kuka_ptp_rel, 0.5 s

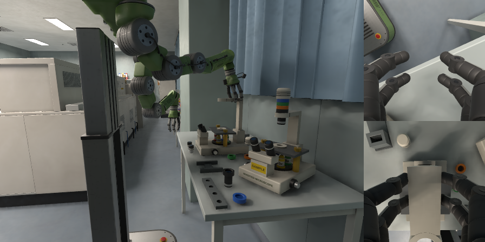R joints -40 55 34 19 131 118 -92, 615 195 1121, 26 0 -97, 1 -100 0, 37, tips 18 -26 146, 18 27 146, -18 27 146, -18 -26 146. L joints 60 -16 34 92 124 143 -55, 251 493 883, 0 0 -100, 48 88 0, 42, tips 19 29 146, 18 -29 146, -18 -29 146, -18 29 147. Torso joints 788. Base. Camera 164 -934 1195, 10 98 -17, 99 -10 -2

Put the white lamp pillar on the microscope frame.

R: PTP_REL {A1 -0.03, A2 -0.89, A3 -0.96, A4 0.87, A5 0.80, A6 -1.43, A7 0.98}
R: GRIP(22.0)
L: GRIP(41.8)
